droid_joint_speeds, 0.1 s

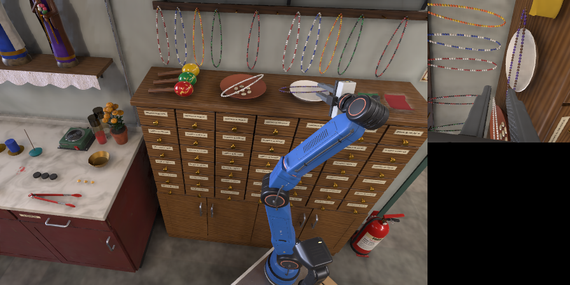R joints 141 -22 51 99 115 62, 477 -218 1513, 82 -48 -30, -24 18 -95, 26. Camera 54 654 2055, 57 -45 -69, -62 -79 0

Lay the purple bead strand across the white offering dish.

done
